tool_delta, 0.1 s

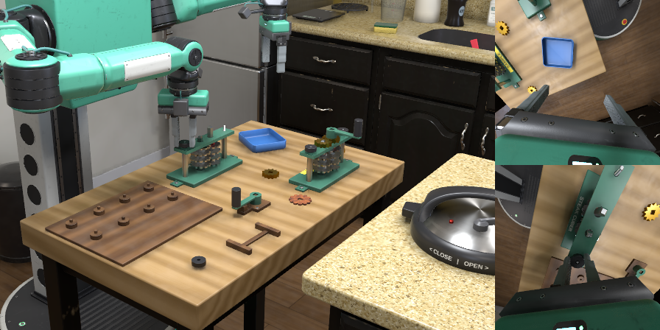R -139 597 1515, 0 100 0, 100 0 -8, 25. L 77 496 1853, 0 100 -2, -31 2 95, 110. Base. Camera 699, 1 40 92, 100 -1 0

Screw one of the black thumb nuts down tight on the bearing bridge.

R500500500500501557494 L500500500 B500500500
